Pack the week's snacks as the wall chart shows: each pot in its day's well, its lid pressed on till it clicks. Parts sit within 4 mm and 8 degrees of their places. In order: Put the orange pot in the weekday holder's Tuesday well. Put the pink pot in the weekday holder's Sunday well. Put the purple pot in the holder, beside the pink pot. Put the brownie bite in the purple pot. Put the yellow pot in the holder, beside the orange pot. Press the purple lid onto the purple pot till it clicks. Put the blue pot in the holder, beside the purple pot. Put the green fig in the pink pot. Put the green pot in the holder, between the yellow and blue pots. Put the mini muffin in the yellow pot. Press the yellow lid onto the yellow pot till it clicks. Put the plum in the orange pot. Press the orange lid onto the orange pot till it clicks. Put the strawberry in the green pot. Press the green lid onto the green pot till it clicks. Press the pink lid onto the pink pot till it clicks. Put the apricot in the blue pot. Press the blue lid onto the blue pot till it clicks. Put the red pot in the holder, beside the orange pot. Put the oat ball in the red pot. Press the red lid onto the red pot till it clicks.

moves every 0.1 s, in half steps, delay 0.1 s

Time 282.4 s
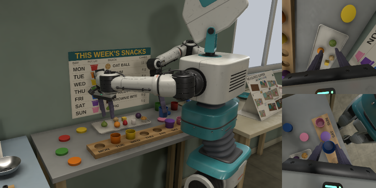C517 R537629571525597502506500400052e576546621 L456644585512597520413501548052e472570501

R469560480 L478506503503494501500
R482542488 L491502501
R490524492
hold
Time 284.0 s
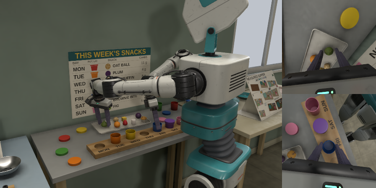C517 R530650567524597502506500400052e566559614 L452657586511597521410500544052e474576504

hold
R500500500500500500520 L500500500500500500480
hold
hold
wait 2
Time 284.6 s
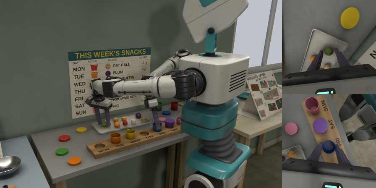C517 R530650567524597502506500400062e566559614 L452657586511597521410500544052e474577504

hold
R500498500
R500488500
R501472502e504478502 L500496500500500500497
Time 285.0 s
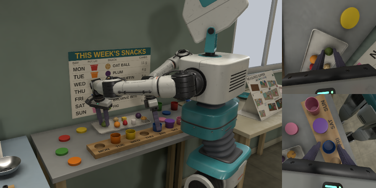C517 R530650567524597502506500400072e566559614 L452657586511597521410500544035e474577504

R501450509499500503500e514464510 L500486500500500500497
R500434522499502506500 L502470499
R504448553498504508500 L513446501500504500500
R506474585499506513500 L528428503500508500500
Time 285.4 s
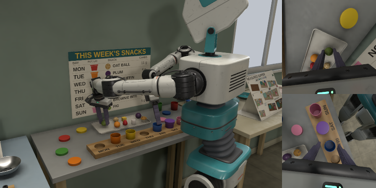C517 R530641568522598501506500400072e569552617 L452655586511597521410500544035e473575503

R508494601501508516500 L562442502500512500500
R507502604501508519500 L593466502500516500500
R507504604501508519500 L607482501500520500500
R510504604501508519500 L610488503499522498500
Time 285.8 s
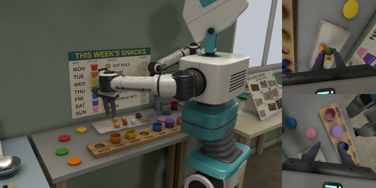C517 R531636590509600500500500400072e586550629 L465642587512597520415499552035e471569499

R510504604502510518500 L612488505499522498500e504486509
R507504604502510518500 L612488505499522498500
R507504604503508519500 L612490502499522498500
R507504604503508519500e577508514 L610490503499524498500
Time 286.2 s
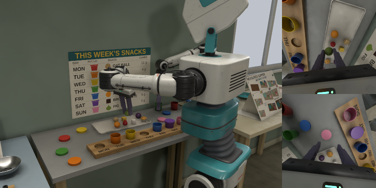C517 R533637613495600500493500400072e605552637 L490639588515597518425499566035e472566501

R507504604502510521500e573508509 L612488505499524498500
R507504606503510519500 L610488503502524499500
R508506605505508518500 L610490503502524499500
R506506602505508518500 L609490504499522498500
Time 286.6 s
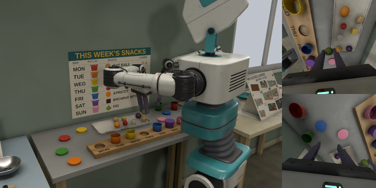C517 R534638636480598502486499401072e620555639 L514637589518597515438499578035e475565509

R507512596504508517500 L610488503499522498500
R506516585503506515500 L610488503500522500500
R503510558502504511500 L609492504500522500500
R502506535503502505500 L609494504499520498500
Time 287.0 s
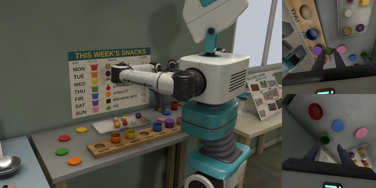C517 R535641657468595505481499402072e628560639 L539634590520597511452500588035e483564520

R501504516 L602502504501518497500
R501502504501502502500 L590510502502516499500
L564510503500512500500
R500500500500500500500 L539508500500506500500
